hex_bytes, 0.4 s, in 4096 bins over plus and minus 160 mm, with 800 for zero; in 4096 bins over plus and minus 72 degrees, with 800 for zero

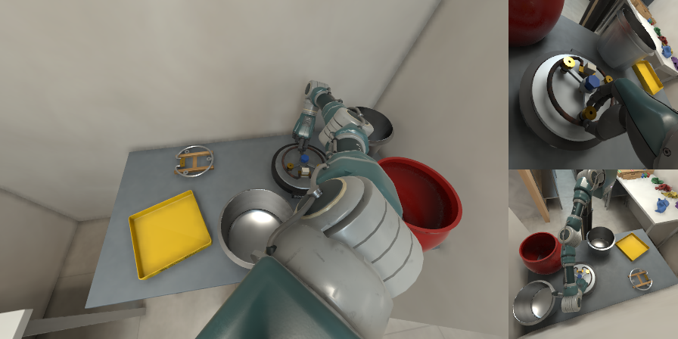R 213 627 549, 0 100 0, -37 0 -93, 22, tips 15 29 124, 24 67 126, 7 65 126, -10 42 56, -22 41 51. Base. Head -48 56. Camera 732, 0 83 56, 100 0 0

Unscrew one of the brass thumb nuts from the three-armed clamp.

80E80080E7F97F9B14A8A7FD7B38017F88697F87FE8617FC8027EC81B8087E681A800800800800800
